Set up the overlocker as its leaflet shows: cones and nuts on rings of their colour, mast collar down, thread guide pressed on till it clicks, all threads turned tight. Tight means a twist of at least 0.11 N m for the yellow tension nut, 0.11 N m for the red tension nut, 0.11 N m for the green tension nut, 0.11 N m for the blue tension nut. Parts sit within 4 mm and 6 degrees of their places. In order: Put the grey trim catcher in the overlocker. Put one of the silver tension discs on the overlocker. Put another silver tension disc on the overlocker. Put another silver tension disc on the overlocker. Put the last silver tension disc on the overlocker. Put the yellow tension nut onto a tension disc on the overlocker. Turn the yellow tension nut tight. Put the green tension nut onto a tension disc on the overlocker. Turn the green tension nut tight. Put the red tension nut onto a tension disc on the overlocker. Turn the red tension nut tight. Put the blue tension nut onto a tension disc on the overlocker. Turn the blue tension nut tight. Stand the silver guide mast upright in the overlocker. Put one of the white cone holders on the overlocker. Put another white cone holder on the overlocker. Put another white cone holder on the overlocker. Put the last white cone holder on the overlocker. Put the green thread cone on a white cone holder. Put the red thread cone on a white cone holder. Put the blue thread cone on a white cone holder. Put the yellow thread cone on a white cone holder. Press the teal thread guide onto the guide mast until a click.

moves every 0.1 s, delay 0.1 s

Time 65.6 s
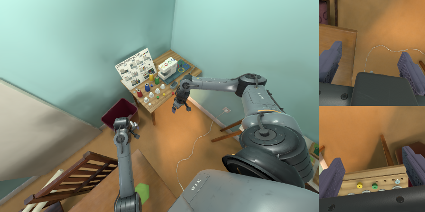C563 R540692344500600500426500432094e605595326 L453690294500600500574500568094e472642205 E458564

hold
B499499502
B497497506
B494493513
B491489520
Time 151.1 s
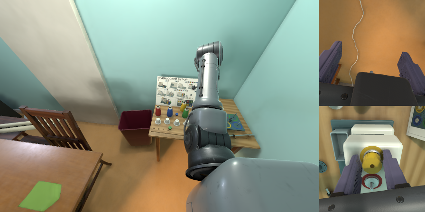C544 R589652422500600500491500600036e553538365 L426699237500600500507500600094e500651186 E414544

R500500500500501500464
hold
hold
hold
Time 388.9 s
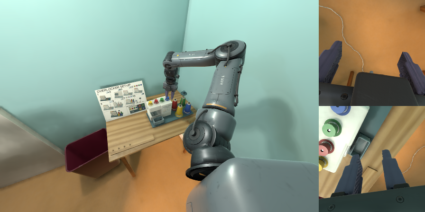C544 R522630409500600500590500455034e571537358 L429701236500600500506500600094e503652185 E414544

done
